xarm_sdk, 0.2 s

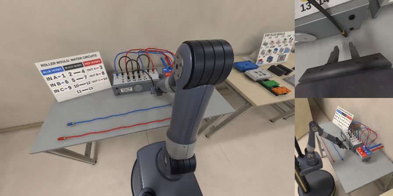R 526 -31 859, 58 1 -81, 5 -100 2, 34. Base. Head -11 50. Camera 16 138 1425, 62 -13 -77, -20 -98 0
arm.set_servo_cartesian([525.8, -30.5, 858.9, 178.3, -35.7, 3.6])
arm.set_gripper_position(266)
base.move(0.0, 0.0, 0.0)
head.move(-11.4, 50.5)

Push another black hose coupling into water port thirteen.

arm.set_servo_cartesian([536.1, -34.9, 848.7, 178.2, -36.6, 3.6])
